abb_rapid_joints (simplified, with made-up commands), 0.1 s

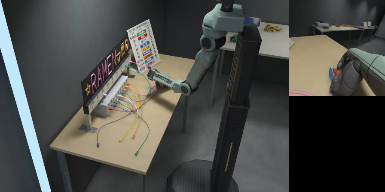R joints 37 13 73 -48 -84 130, 392 -457 858, 18 -45 -87, -90 -44 4, 15, tips 22 32 129, 23 80 131, 8 53 89, -14 49 79. Torso joints 774. Base. Camera 230 1709 2305, 11 -80 -59, -99 -14 0
MoveAbsJ [37.4,13.4,73.5,-47.6,-84.2,130.2], v10, fine, tool0;
g_MoveTo 15.1;
Set_thumb [21.9,32.5,128.5];
Set_index [22.9,80.5,130.8];
Set_middle [8.2,52.9,89.2];
Set_ring [-13.6,48.6,79.2];
Set_torso [773.9];
Set_base [0.0,0.0,0.0];

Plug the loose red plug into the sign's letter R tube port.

MoveAbsJ [37.4,13.9,71.4,-47.5,-83.2,131.2], v100, fine, tool0;
g_MoveTo 15.6;
Set_thumb [22.2,32.1,128.4];
Set_index [23.1,80.8,130.5];
Set_middle [8.2,52.7,88.8];
Set_ring [-13.6,48.6,79.3];
